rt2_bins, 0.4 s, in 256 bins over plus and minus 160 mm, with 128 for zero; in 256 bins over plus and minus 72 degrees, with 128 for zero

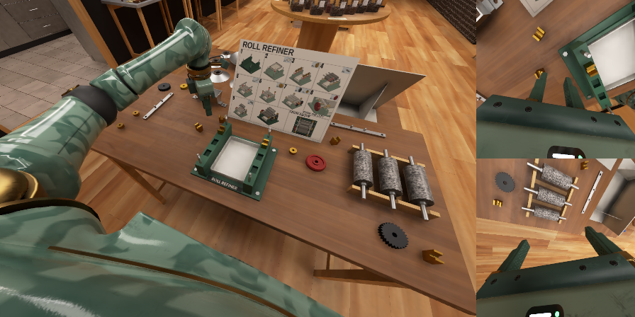R 524 -378 1146, 33 0 -94, 79 54 28, 110. L 545 323 952, 1 0 -100, -71 -70 0, 34. Base. Camera 150 29 1318, 53 23 -82, 40 -92 0

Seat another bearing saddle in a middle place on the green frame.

0 128 128 128 128 128 128 0 174 126 118 127 128 196 177 128 128 128
